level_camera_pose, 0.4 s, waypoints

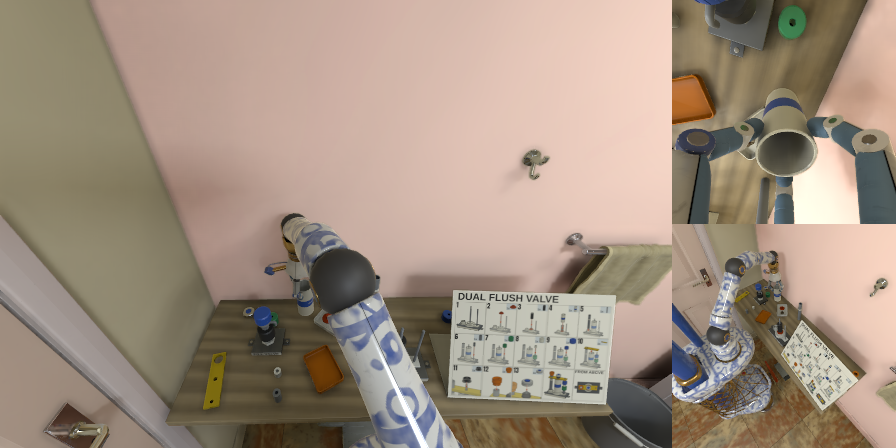R -105 624 559, 1 100 6, 20 -6 98, 48, tips 0 -30 146, 28 17 146, -29 17 146. Base. Camera 775, 0 55 83, 100 0 0
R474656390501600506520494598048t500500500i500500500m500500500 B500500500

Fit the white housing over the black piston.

R492642378504600504564495577034t500514495i484490494m516489493
